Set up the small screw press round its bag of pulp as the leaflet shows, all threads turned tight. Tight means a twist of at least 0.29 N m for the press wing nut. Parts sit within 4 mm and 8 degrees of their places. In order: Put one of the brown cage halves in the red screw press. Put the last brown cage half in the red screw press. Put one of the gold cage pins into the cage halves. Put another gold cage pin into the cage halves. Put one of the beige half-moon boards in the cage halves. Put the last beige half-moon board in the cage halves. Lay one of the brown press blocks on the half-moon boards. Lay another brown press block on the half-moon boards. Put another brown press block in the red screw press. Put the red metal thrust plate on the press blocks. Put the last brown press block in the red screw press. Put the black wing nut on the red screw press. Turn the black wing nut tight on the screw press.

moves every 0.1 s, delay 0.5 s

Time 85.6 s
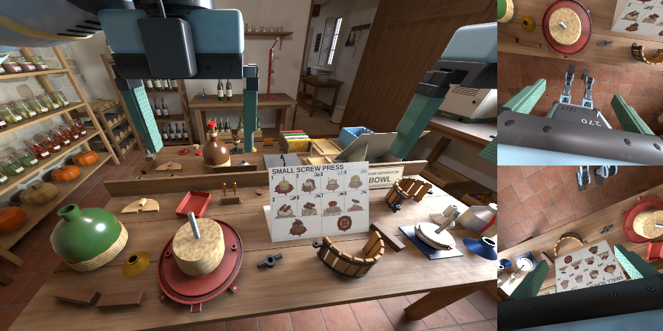C535 R564534294495600501400495506110e617496237 L486533297500600501600500499110e418514288

R515488490500510510500e513511481
R515487489500510511500e514513480
R516487488500509512500e515515480
R516486486500509513500e515517480
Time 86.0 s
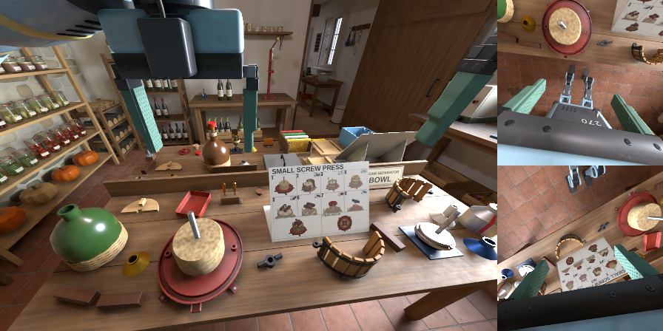C535 R569529291485599503403485517110e622498230 L486532297500600501600500499110e418514288

R516488486500509515500e516521481
R517488486499509516500e516524482
R518489487499508516500e516526484
R519492488498507517500e516529487
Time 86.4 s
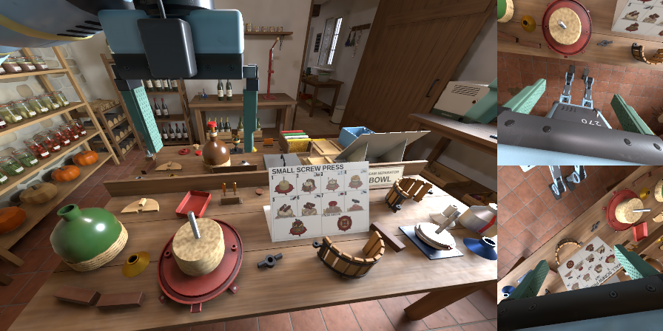C535 R576524286470595507410469531110e628504222 L486532297500600501600500499110e418514288

R520494491498507518500e517533491
R522498495497507519500e517538496
R524504500496507519500e516541502
R525511507494506518500e514544509
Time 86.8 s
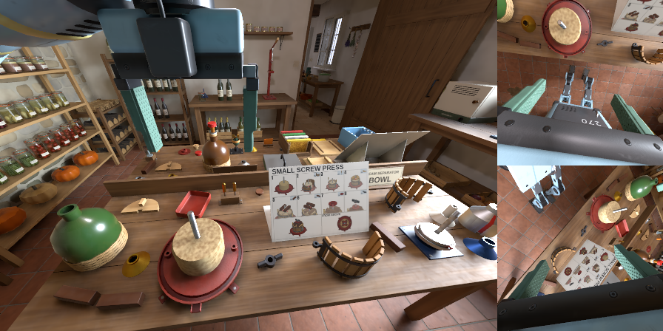C535 R583518280450586512424450542110e635514214 L486532297500600501600500499110e418514288

R523517515492506517500e512545517
R518523522491505515500e509545524
R511526528490503513500e504541529
R504529533488502511500e501539535
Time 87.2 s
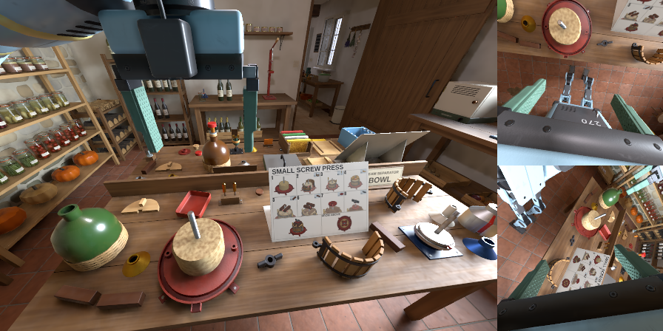C535 R593518277429568515447433552110e643531212 L486533297500600500600500499110e418515288

R496531535487501509500e496537539
R486528536487499507500e492530543
R477527537487497505500e488524546
R469524538487496502500e484519549
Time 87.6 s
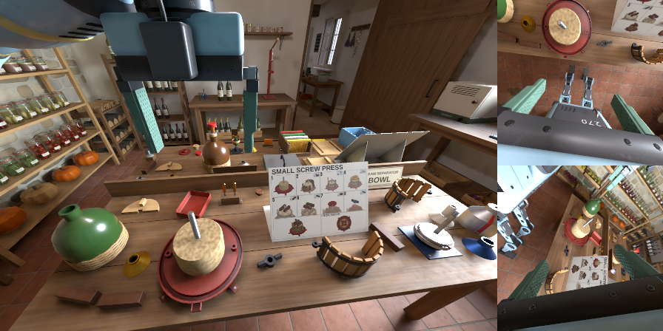C535 R601527286415551513467430564110e646551222 L486533298500600501600500499110e418515289

R462520536487495499500e480512549
R456517533488495496500e476506550
R451514530489494494500e473501547
R447512527490494492500e471496545
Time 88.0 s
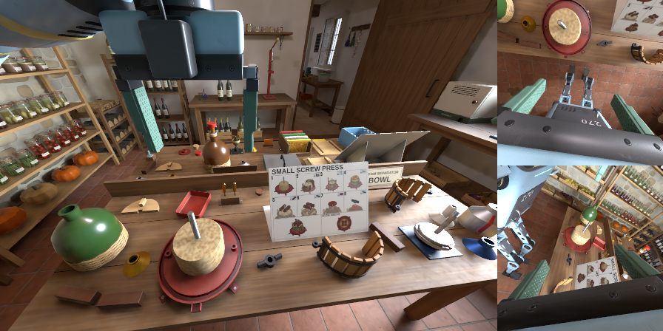C535 R597539302410543502474441576110e643564241 L486533297500600501600500499110e418515288

R446510523491495490500e469491543
R446509520493496487500e467487539
R447509519495496485500e465482536
R450511519497497484500e464479533
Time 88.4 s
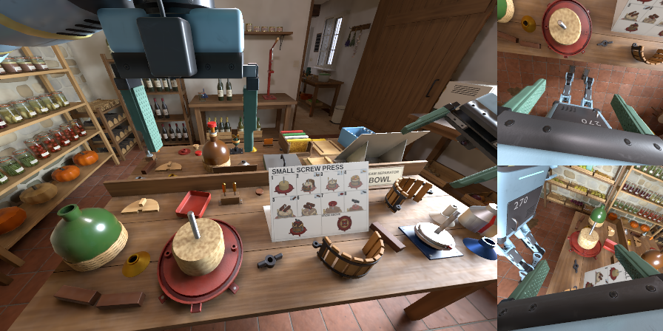C535 R578547317412545486465458584110e633567262 L486533297500600501600500499110e418514288

R455514520499499482500e464478528
R463515523502501481500e465476523
R473517526504502481500e467477518
R484519528505503481500e470478514
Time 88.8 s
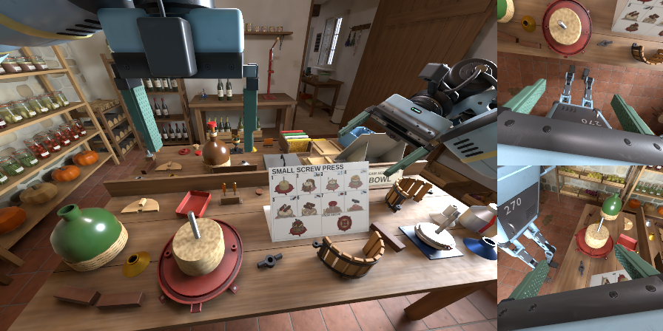C535 R555551326423558473452476584110e618561280 L486532297500600501600500499110e418514288

R495519530507504481500e474480510
R504517531508504482500e477482507
R510514530508504483500e480484505
R514512528507503483500e481485503
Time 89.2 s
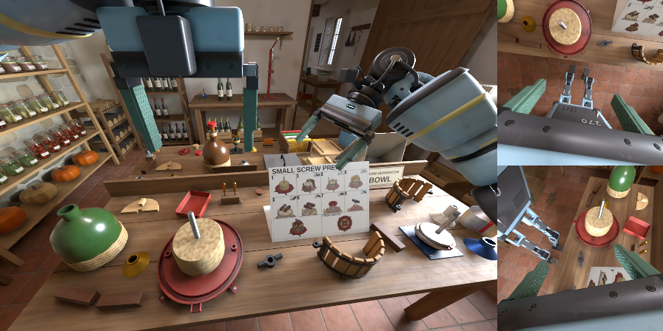C535 R538558336442577473447490584110e603551291 L486532297500600501600500499110e418514288

R517509525507503484500
R519504522507503486500
R519502518506502487500
R517500515505502489500
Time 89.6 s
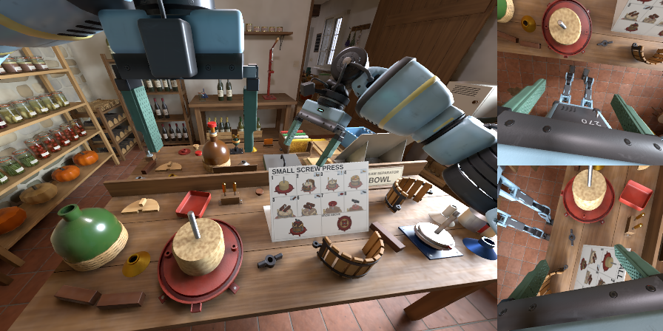C535 R537565350465592484450495586110e592543295 L486533297500600501600500499110e418515288

R515499513504502490500
R513499510503501492500
R511498507503501494500
R508498505502501495500
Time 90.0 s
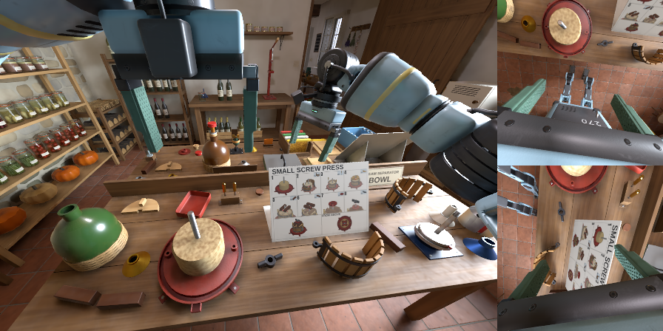C535 R545568359485599494453498588110e585538296 L486533297500600501600500499110e418514288

R504498503
hold
hold
hold
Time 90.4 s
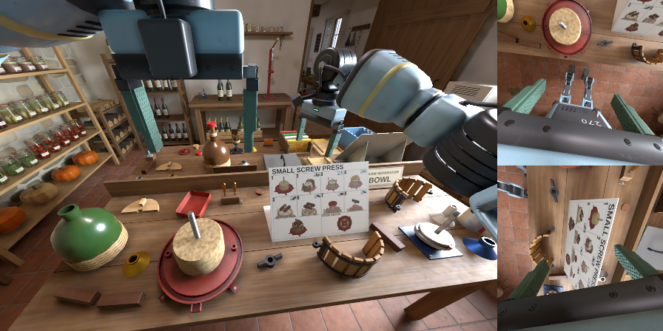C535 R551568363497600499455500589110e582536297 L486533297500600501600500499110e418514288

hold
B500499501
B500497502
B499494504
B499490506
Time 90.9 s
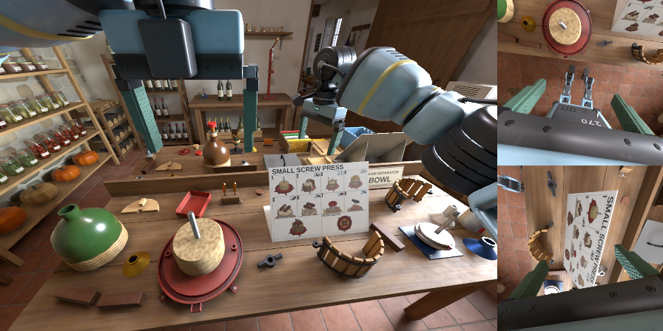C535 R552567364500600500455500589110e581535297 L486533297500600501600500499110e418514288

R502500500 B498487507
B498485509
B498483511
B498480513
B498477514
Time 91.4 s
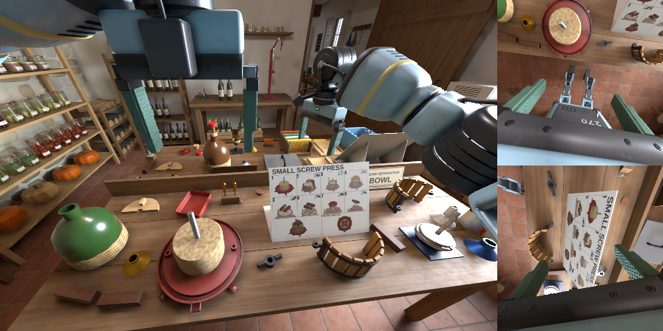C535 R552568364500600500455500589110e582535297 L486533297500600500600500499110e419514288

B497475515
B497473517
B497471518
B497469519
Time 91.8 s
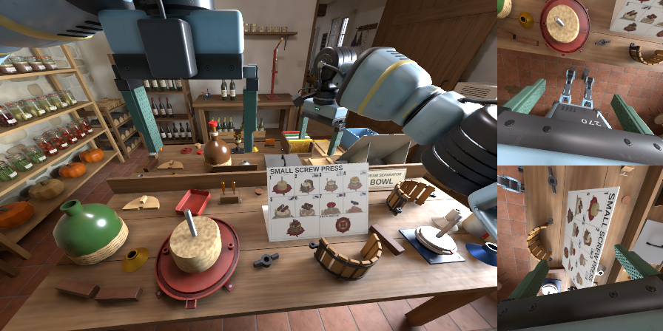C535 R552567364500600500455500589110e582535297 L486533297500600501600500499110e419515288

B496467520
B496466521
B496464522
B496463523
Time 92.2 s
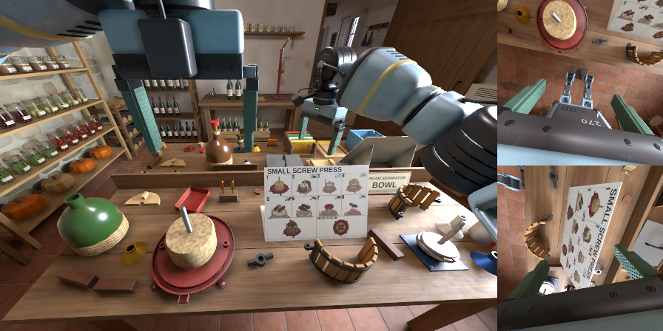C535 R552567364500600500455500589110e582535297 L486533297500600501600500499110e419515288

B496462524
B497462524
B497461524
B496460525
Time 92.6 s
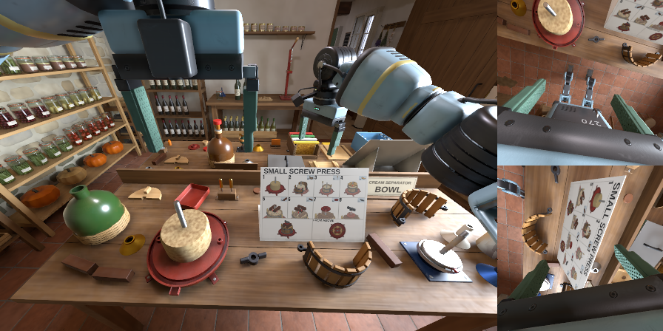C535 R552567364500600500455500589110e582535297 L486533297500600501600500499110e419515287

B496460525
B496460525
B496461524
B496461524
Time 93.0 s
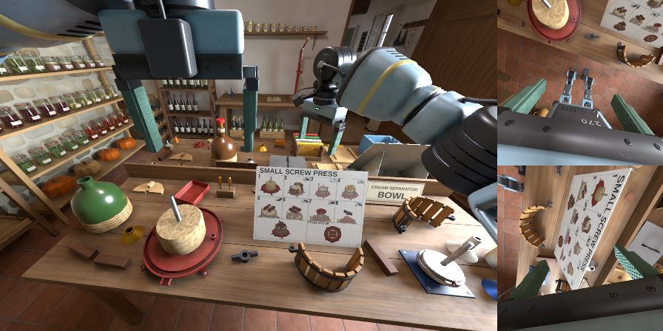C535 R552567364500600500455500589110e582535297 L486533297500600501600500499110e419515287

B496462524
B496463523
B496464522
B496465522
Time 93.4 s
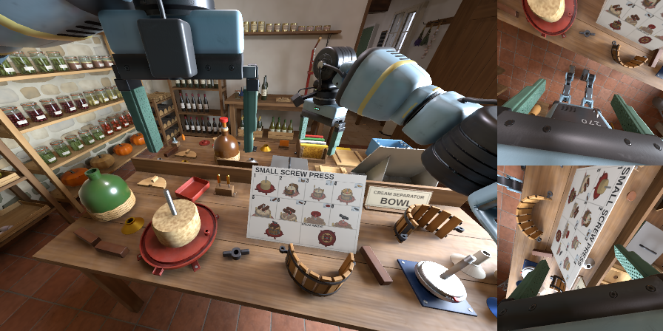C535 R552567364500600500455500589110e582535297 L486533297500600501600500499110e419515287

B496466521
B497468519
B497470518
B497472518
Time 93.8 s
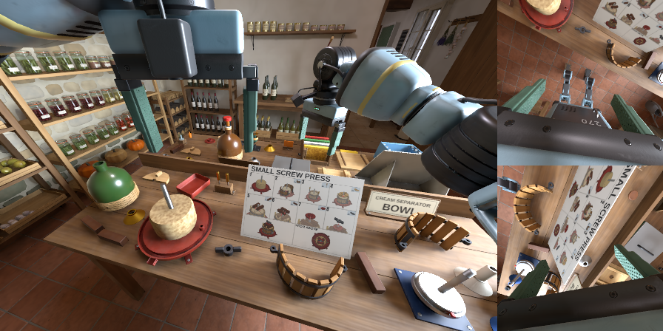C535 R552568364500600500455500589110e582535297 L486533297500600501600500499110e419515287

B497475516
B498477514
B498479513
B498481512
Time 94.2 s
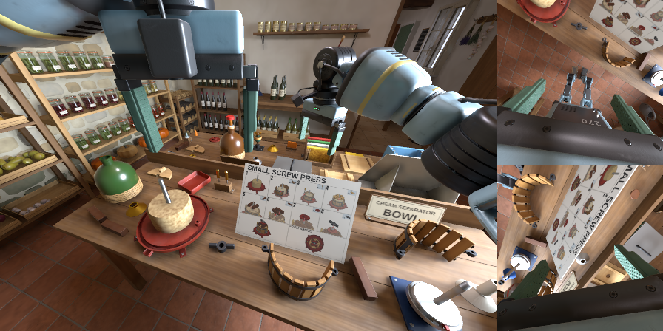C535 R552567364500600500455500589110e582535297 L486533297500600501600500499110e419515288

B498484510
B498487508
B499490506
B499493505
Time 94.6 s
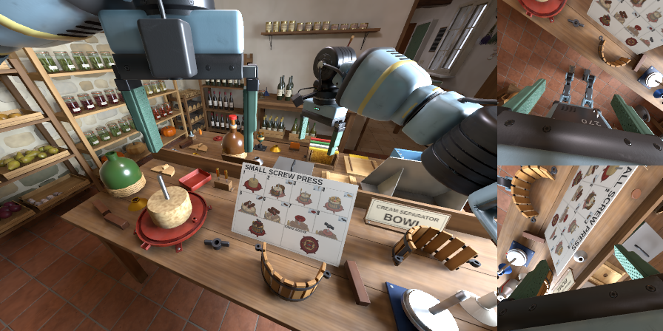C535 R552567364500600500455500589110e582535297 L486533297500600501600500499110e418514288

B499495503
hold
hold
hold
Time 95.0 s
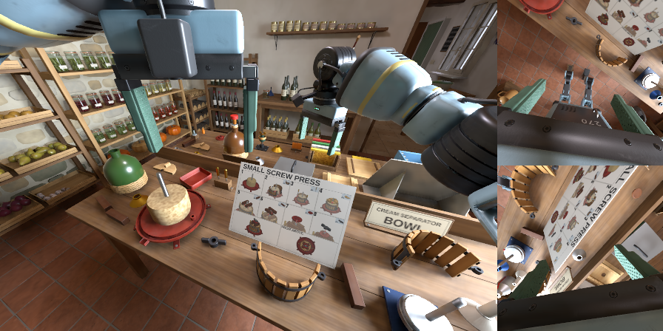C535 R552568364500600500455500589110e581535297 L486533297500600501600500499110e418515288

hold
hold
hold
L503507500500504500460e499499499
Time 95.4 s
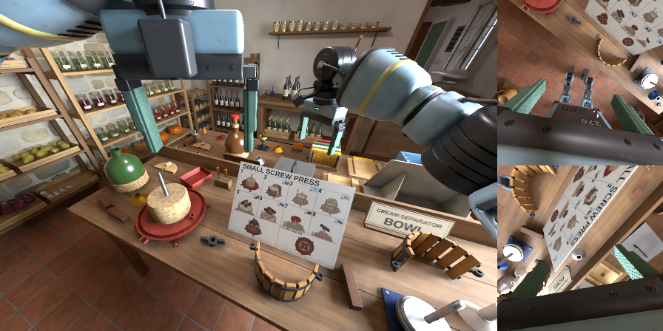C535 R552568364500600500455500589110e581535297 L486533297500600501600500499110e418515288

L505515500500509500460e497498498
L510527500500516500463e496497497
L514537500500523500500e499499499
L516545500500527500500e504510507
